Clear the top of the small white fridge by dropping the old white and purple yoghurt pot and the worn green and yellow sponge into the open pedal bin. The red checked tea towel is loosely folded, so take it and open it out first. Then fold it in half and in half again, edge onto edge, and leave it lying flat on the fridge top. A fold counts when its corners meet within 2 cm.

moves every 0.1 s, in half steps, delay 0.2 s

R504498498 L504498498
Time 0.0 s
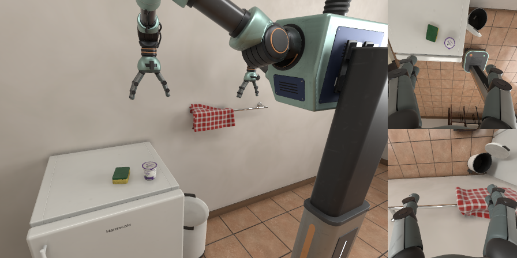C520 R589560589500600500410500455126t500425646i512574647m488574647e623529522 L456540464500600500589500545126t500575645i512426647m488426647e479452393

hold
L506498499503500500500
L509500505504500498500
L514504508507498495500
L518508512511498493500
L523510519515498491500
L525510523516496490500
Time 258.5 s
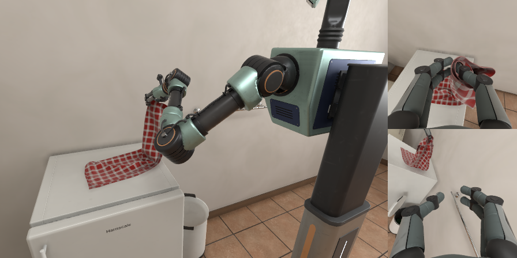C520 R592547547402517514498431572030t500476645i512523647m488523646e710559492 L447559496439555557575516564000t500510647i512493648m488494648e484556386

L448554462503500496500
L452550465503500496500
L455548467503500496500
L456548469504500495500
L461546469503500494500
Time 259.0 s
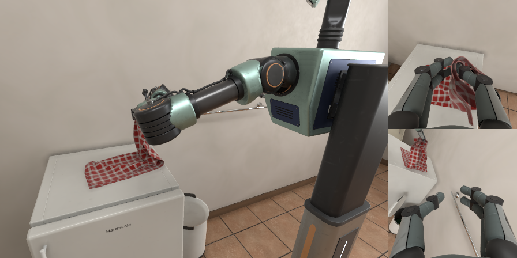C520 R592547547402517514498431572030t500476645i512523647m488523646e709560492 L432575486440555558575513565000t500510647i512493648m488494648e478533373

L463540470505500493500
L465536473507500492500
L469530476508500489500
L472528477509500484500
L473524478510500481500
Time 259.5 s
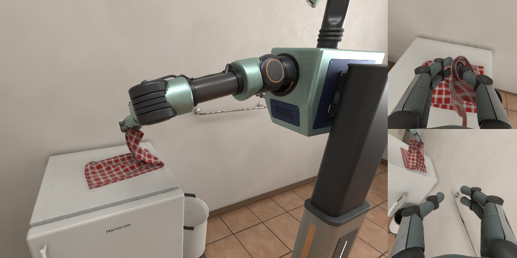C520 R592547547402517514498431572030t500476645i512523647m488523646e709560492 L422586480444556561576504565000t500510647i512493648m488494647e477526372

L478520480511500483500
L488510486508500489500
L496500493m500527484
hold
hold
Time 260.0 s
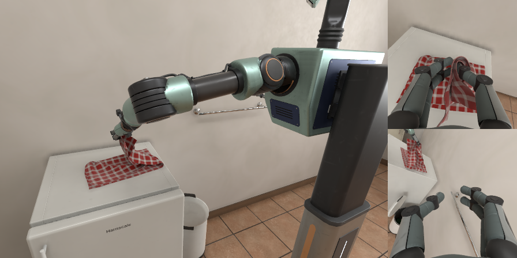C520 R592547547402517514498431572030t500476645i512523647m488523646e709560492 L416592475452558566575489565000t500510647i512493648m488494647e476525372

hold
hold
hold
hold
hold
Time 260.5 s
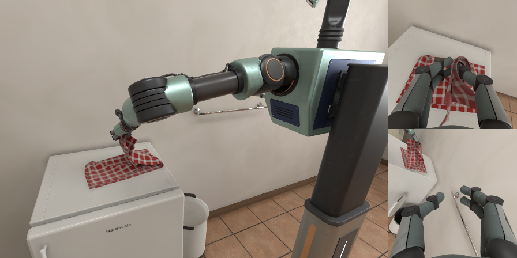C520 R592547547402517514498431572030t500476645i512523647m488523646e709560492 L416592476452558566575489565000t500510647i512493648m488494647e476525372

hold
hold
hold
hold
hold
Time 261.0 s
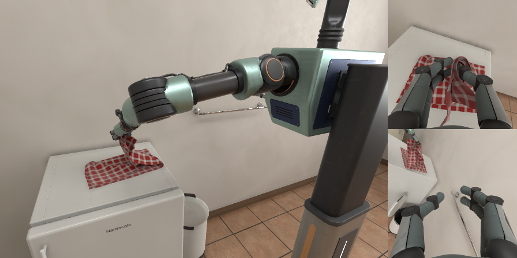C520 R592547547402517514498431572030t500476645i512523647m488523646e709560492 L416592476452558566575489565000t500510647i512493648m488494647e476525372

hold
hold
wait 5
L495504491505500493500
L488510486509500486500
L482510483510500485500
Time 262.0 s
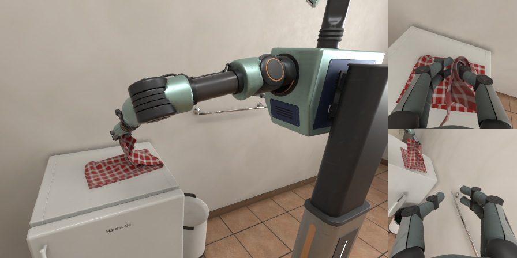C520 R592547547402517514498431572030t500476645i512523647m488523646e709560492 L416592475453558566575487565000t500510647i512493648m488494647e476525372

L482508483509500488500
L481508485509500488500
L483508486509500486500
L483510484510500485500
L479512482512500484500
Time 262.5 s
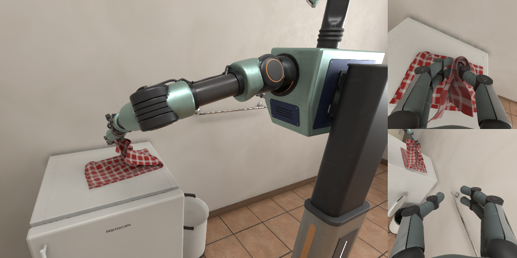C520 R592547547402517514498431572030t500476645i512523647m488523646e710560492 L410595472460558571572472563000t500510647i512493648m488494647e478531371

L475514479515500481500
L470516478515500478500
L469518476515502478500
L470520478513502482500
L473520478509500488500
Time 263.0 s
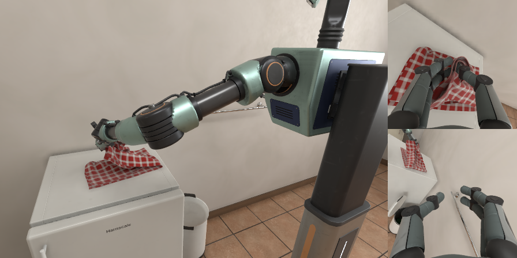C520 R592547547402517514498431572030t500476645i512523647m488523646e709560492 L403600466470555578566452558000t500510647i512493648m488494647e481543375

L473522480505498493500
L476524481503498496500
L477524483501500497500
L480524484501500497500
L489516488
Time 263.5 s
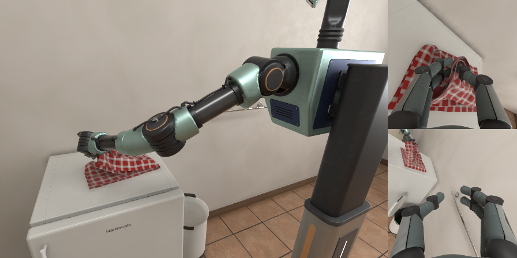C520 R592547547402517514498431572030t500476645i512523647m488523646e710560492 L396607462474552581562445555000t500510647i512493648m488495647e481552386

L497506495
hold
hold
hold
hold
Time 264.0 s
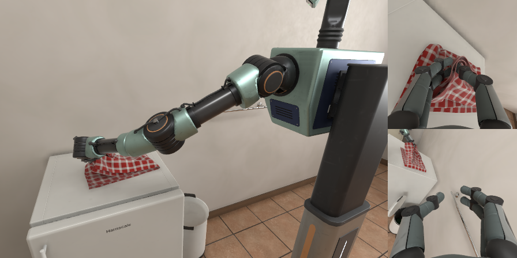C520 R592547547402517514498431572030t500476645i512523647m488523646e710560492 L394609461475552581562444555000t500510647i512493648m488495647e481553391

L504496498
hold
hold
L504496498
hold
hold
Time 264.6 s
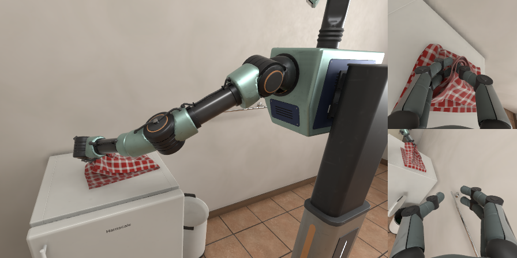C520 R592547547402517514498431572030t500476645i512523647m488523646e710560492 L394609460475553581562444556000t500510647i512493648m488495647e481553390

hold
L497502490496500509500
L491506480489500517500
L489508476486500521500
L490510478486500521500
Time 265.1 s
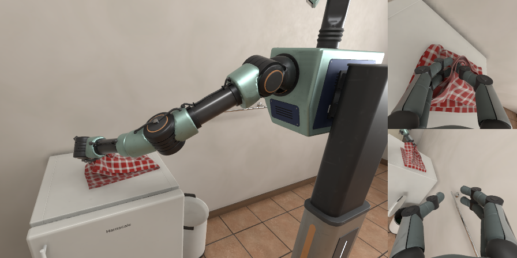C520 R592547547402517514498431572030t500476645i512523647m488523646e710560492 L393610459471554579565450558000t500510647i512493648m488495647e481553388

L493512479488500520500
L494512480489500517500
L496506488492500511500
hold
hold
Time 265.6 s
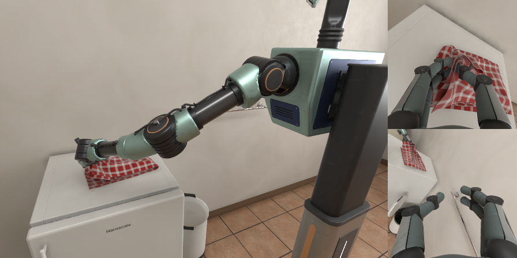C520 R592547547402517514498431572030t500476645i512523647m488523646e710560492 L390613454463557573571467562000t500510647i512493648m488495647e482553385

hold
R504502498 L504502498
R504516498e500518500 L504514498e501518502
R504534498e497536499 L502532499e499536503
R502544499e497548499 L503544501e500546504
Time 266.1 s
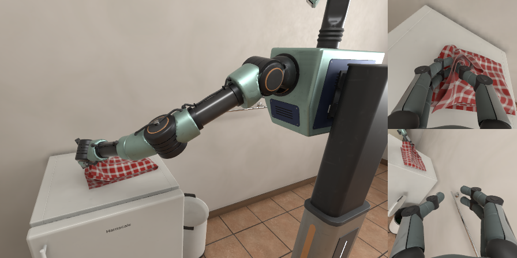C520 R592548547402517514498431572030t500476645i512523647m488523646e709561492 L390615454463557573571467562000t500510647i512493648m488495647e482554385

R502546499e497548499 L503544501e500546504
R502536499e499540503 L502534499e499540498
R504522498e503528505 L501520497e500528496
hold
L504496498
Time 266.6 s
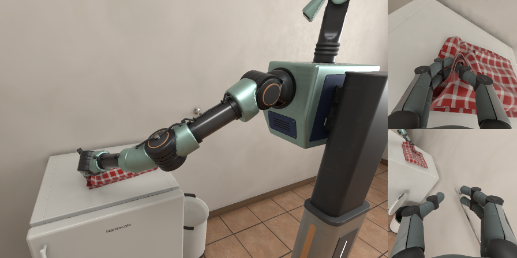C520 R592559547402517514498431572030t500476645i512523647m488523646e710571492 L390626454463557573571467562000t500510647i512493648m488495647e482565385

hold
hold
hold
L502498499
L500502500499500503500
L496512505495500507500
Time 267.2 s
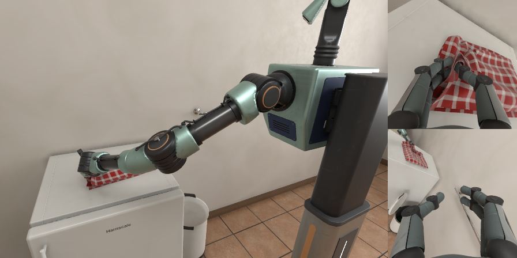C520 R592559547402517514498431572030t500476645i512523647m488523646e710571492 L390625454463557573571467562000t500510647i512493648m488495647e482565384

L492520506492500511500
L492520506491500514500
L492516506493500513500
L494514506494500510500
L494508506495500507500
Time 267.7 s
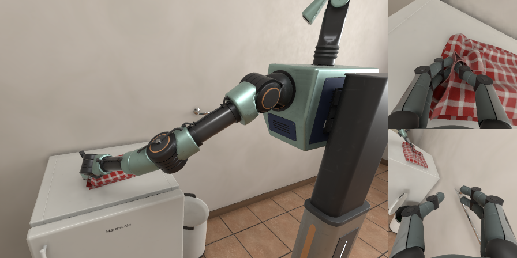C520 R592559547402517514498431572030t500476645i512523647m488523646e710571492 L388630455458557570574477563000t500510647i512493648m488494647e483568389

L499502503
L500500500499500503500
hold
L502498499
hold
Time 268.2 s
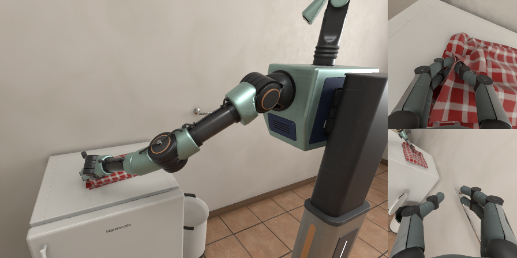C520 R592559547402517514498431572030t500476645i512523647m488523646e710571492 L387632456455557569575482564000t500510647i512493648m488495647e483569392

L504494498
L504476495505500493500
L507456492509500486500
L510446490511500483500
L514450488513500482500
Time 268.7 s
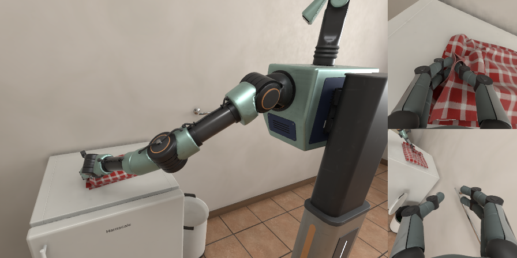C520 R592559547402517514498431572030t500476645i512523647m488523646e710571492 L388627456458557570574476563000t500510647i512493648m488495647e483567388

L516450487513500482500
L517456486511500483500
L518474483508500489500
L519496481504502495500
L517514484
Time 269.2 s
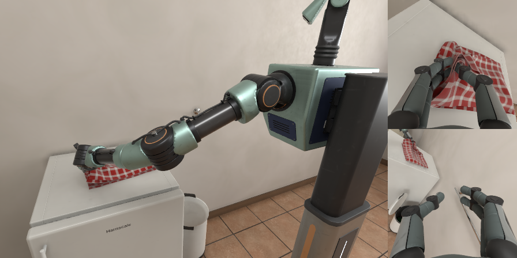C520 R592559547402517514498431572030t500476645i512523647m488523646e710571492 L392617452466556576569460560000t500510647i512493648m488495647e481558379

L512522489
L507530496498500505500
L505532502495500507500
L504520503495500507500
hold
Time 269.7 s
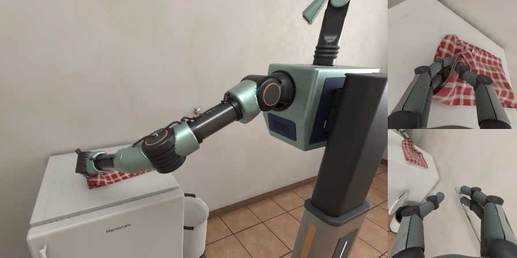C520 R592559547402517514498431572030t500476645i512523647m488523646e710572492 L394624451466556575570462560000t500510647i512493648m488495647e483561378

hold
hold
L499508498
L496520500498500501500
L492524506497498504500
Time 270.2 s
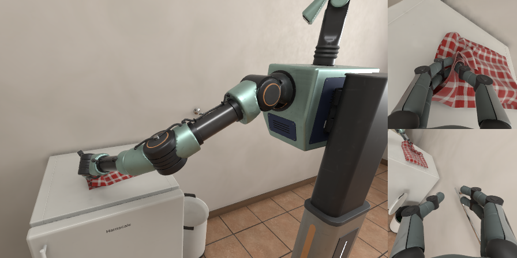C520 R592559547402517514498431572030t500476645i512523647m488523646e710572492 L394625451465556575571464561000t500510647i512493648m488495647e483562379

L490518510497498506500
L489514513496500509500
L489510517494500510500
L487506518494500510500
L488504516493500508500
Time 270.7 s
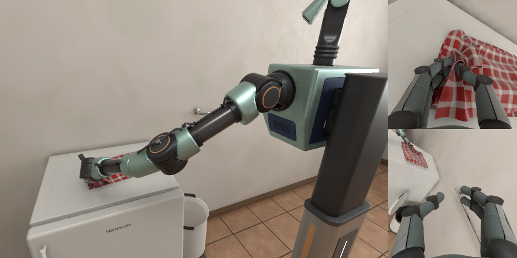C520 R592559547402517514498431572030t500476645i512523647m488523646e710571492 L390631454461557573572470562000t500510647i512493648m488495647e483567388

L494500510
L499498503
hold
hold
L505480502497500506500
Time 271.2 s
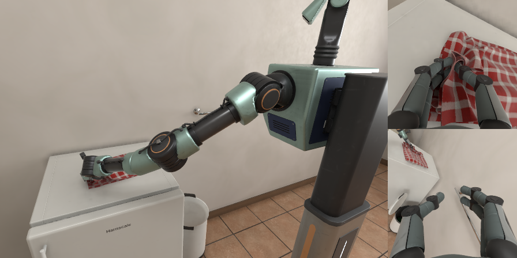C520 R592559547402517514498431572030t500476645i512523647m488523646e710571492 L389632456459558571573475563000t500510647i512493648m488495647e483568392

L510464506493500513500
L515452508491500514500
L521448509491500514500
L526444515491500514500
L531444520491500514500
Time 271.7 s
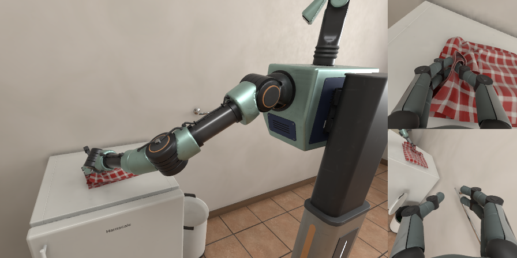C520 R592559547402517514498431572030t500476645i512523647m488523646e710571492 L391623457454558567575485564000t500510647i512493648m488494647e483564380

L534444521492500511500
L533450519496500509500
L532458517497500506500
L528466514496500505500
L525470514497500504500
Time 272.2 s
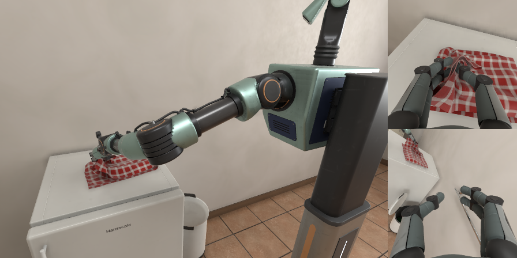C520 R592559547402517514498431572030t500476645i512523647m488523646e710572492 L398611462448557564576497565000t500510647i512493648m488494647e480548371

L517482507
hold
hold
hold
hold
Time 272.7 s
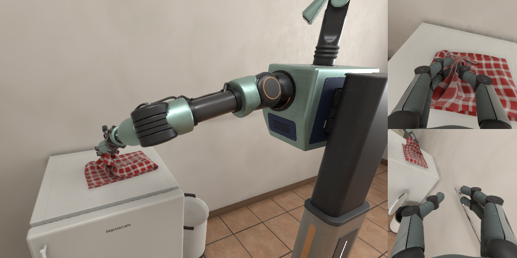C520 R592559547402517514498431572030t500476645i512523647m488523646e710572492 L402607465447557563576499565000t500510647i512493648m488494647e477540371

hold
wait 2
L499500494503500496500
L494500492506500490500
L491500491509500486500
L489502492510500485500
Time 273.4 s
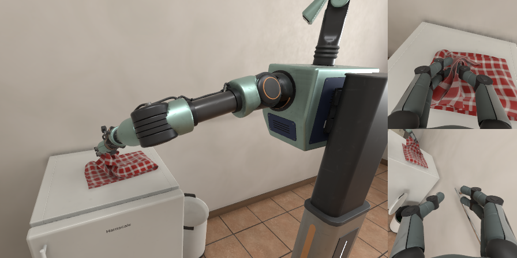C520 R592559547402517514498431572030t500476645i512523647m488523646e710571492 L401607464449558564576495565000t500510647i512493648m488494647e477540371

L489502492512500484500
L487502493515500481500
L485500492517500477500
L484498491518500474500
L484498491516500475500
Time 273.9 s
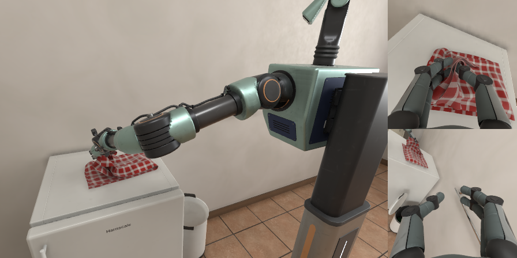C520 R592559547402517514498431572030t500476645i512523647m488523646e710571492 L397609462459557571573475563000t500510647i512493648m488495647e479549373

L484498491516500475500
L485498492516500475500
L486498494515500478500
L487498493515500481500
L490498494513500482500
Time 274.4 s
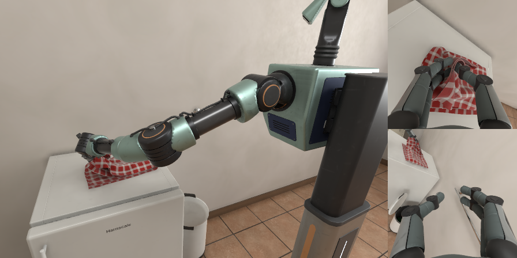C520 R592559547402517514498431572030t500476645i512523647m488523646e710571492 L392609461472554579565450557000t500510647i512493648m488495647e479557382

L494498497
L499496498503500496500
hold
hold
hold
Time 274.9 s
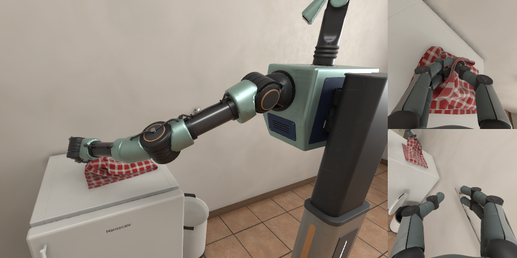C520 R592559547402517514498431572030t500476645i512523647m488523646e710571492 L391609460476551583560441554000t500510647i512493648m488495647e478559388

L502498499
hold
hold
hold
hold
hold
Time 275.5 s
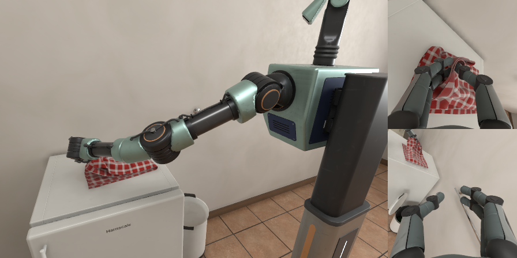C520 R592559547402517514498431572030t500476645i512523647m488523646e710571492 L391609460476551582560441554000t500510647i512493648m488495647e478559388

hold
L509498484
L516500471498500501500
L515502469497500504500
L512506475497500506500
L505518484493500513500
L498530488491500516500
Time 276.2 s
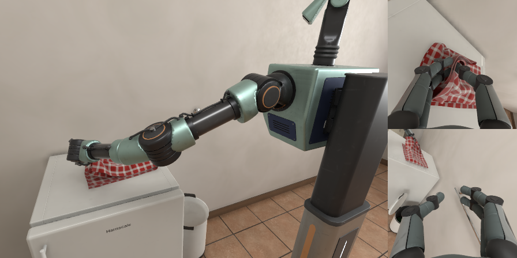C520 R592559547402517514498431572030t500476645i512523647m488523646e710571492 L393610455475552582561443555000t500510647i512493648m488495647e479557382

L495536491489500517500
L494536494487500518500
L497532495487500518500
L497526495489500517500
L500516496
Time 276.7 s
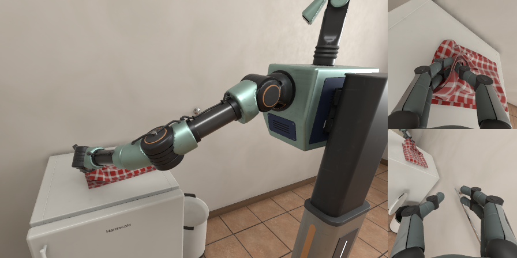C520 R592559547402517514498431572030t500476645i512523647m488523646e710572492 L391619453467556576569460560000t500510647i512493648m488495647e481560381

hold
hold
hold
hold
hold
